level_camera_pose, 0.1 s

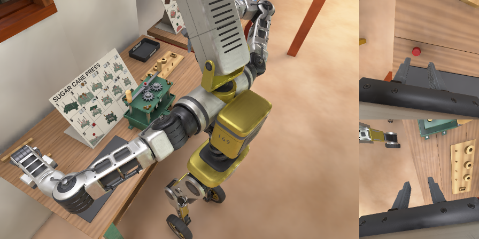R 102 664 934, -1 100 0, -88 -1 47, 39. L -472 902 365, 1 100 0, 49 0 87, 38. Base. Camera 975, 4 79 61, 100 -5 0
R526666484499600500412499547039 L382725341501600500549500587038 B500500500

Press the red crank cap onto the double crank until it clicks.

R535666490500600500412500547039 L380731340500600500552500585038
